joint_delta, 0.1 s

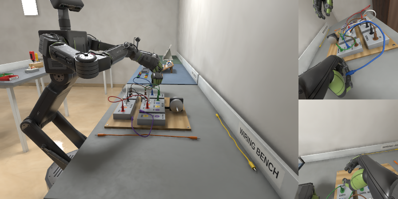R joints 73 37 -73 109 33 -64 112, 580 -45 209, 30 62 -72, 92 -39 5, 22, tips 15 28 125, 24 65 125, 7 65 125, -10 40 66, -21 39 59. L joints 73 35 -83 65 112 -62 -50, 551 150 45, -16 -3 -99, -31 95 2, 0, tips 17 -35 106, 20 -56 107, 6 -43 65, -10 -40 58, -21 -40 52. Torso joints 413. Base. Camera 608 -1152 407, -6 94 -33, 100 7 0

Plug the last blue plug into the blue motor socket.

R505452504510481446532501t500501499i500500500m500500500r500500499l500500500 L522491498494512471596500t502491496i501509495m500499498r500500500l501500500 B500500500
